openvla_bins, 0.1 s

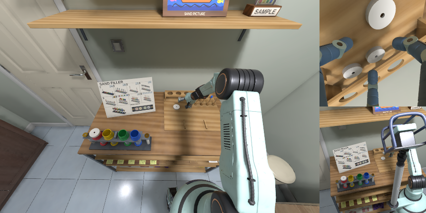R 210 -40 927, -28 23 93, -46 -88 8, 65, tips 0 -41 147, 35 20 147, -35 20 146. Base. Head 0 50. Camera 768, 0 -64 -76

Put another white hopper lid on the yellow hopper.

122 130 131 117 133 123 119 128 128 128 128 128 128 128 128 128 128 128 128 128 128
